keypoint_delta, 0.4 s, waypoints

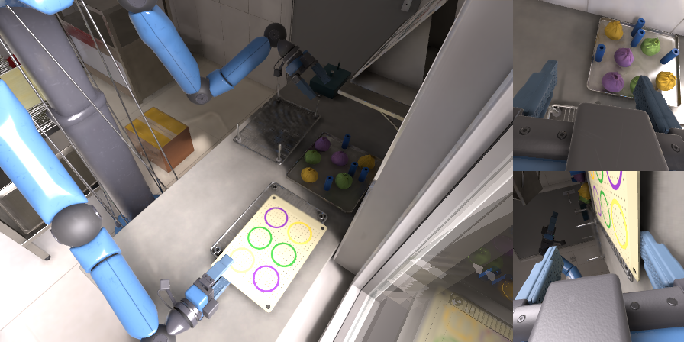R -85 789 274, 60 19 78, -11 98 -15, 94. L 208 643 854, 67 57 -47, -57 0 -82, 94. Base. Camera 848, -1 79 61, 100 1 0

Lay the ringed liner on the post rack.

R505494505500500500498500501 L500500500 B500500500
